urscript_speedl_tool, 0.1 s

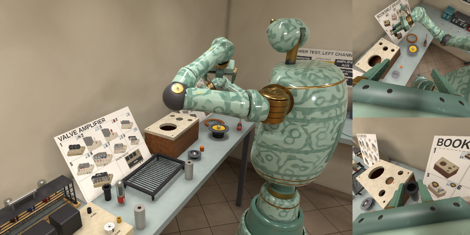R 99 517 1480, -85 50 -18, -20 2 98, 34. L 196 293 1118, 10 73 67, 98 5 -20, 110. Base. Camera 735, 0 40 92, 100 0 0

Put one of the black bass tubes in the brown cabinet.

speedl(in_tool([0.155, -0.104, 0.148, 0.45, 0.06, -0.28]), a=5) # right
rq_move(191) # right
speedl(in_tool([0.000, 0.000, 0.000, 0.00, 0.00, 0.00]), a=5) # left
rq_move(0) # left
set_base([0.000, 0.000, 0.00])
